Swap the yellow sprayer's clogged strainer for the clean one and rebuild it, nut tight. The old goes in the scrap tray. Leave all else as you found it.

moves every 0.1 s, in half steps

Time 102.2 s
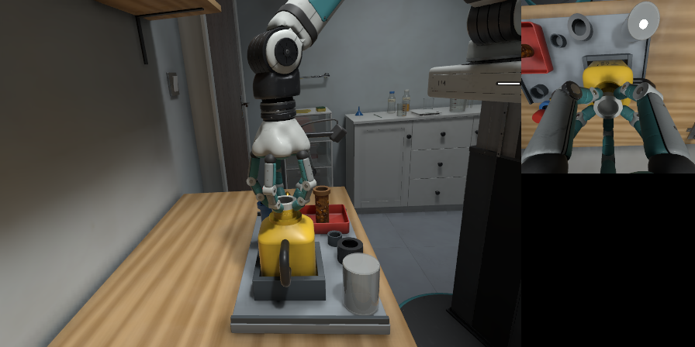C518 R507554378500600500412500452038t500473645i526492646m516522645r485522646l474491646e580431417

R501498503
hold
hold
hold
R503498504500502500500t500506498i492503497m495493497r504492497l508503497
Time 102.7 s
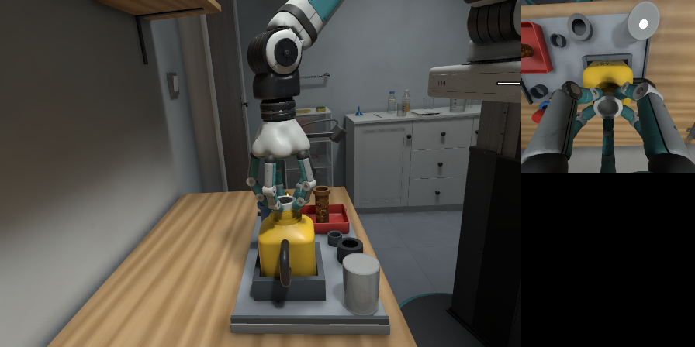C518 R507554378500600500412500452038t500473645i526492646m516522645r485522646l474491646e580431417

R503498504500504500500t500499500i499500500m500499500r500499500l501500500
Ri501500500m500501500r500501500l499500500
Rm500501500
Rt500500499i501500499m500501499r500500499l499500499
Rt500499500i501500500m501501500r499500500
Rt500495500i505498500m503504500r497504500l495498500
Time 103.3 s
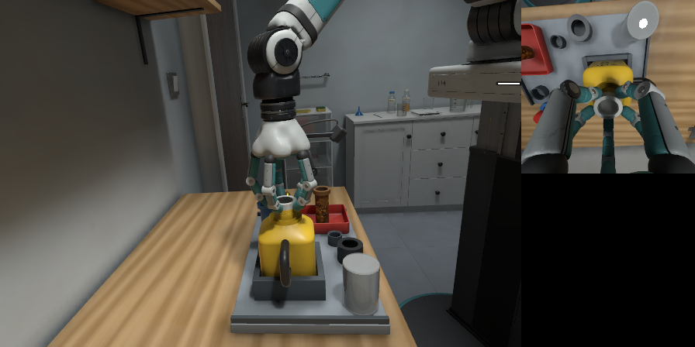C518 R507554378500600500411500454042t500471645i528491646m517524646r483524646l472491646e580431417

Rt500493501i506498501m504505501r495506500l494498501
hold
R501496503r498503500
R501482503
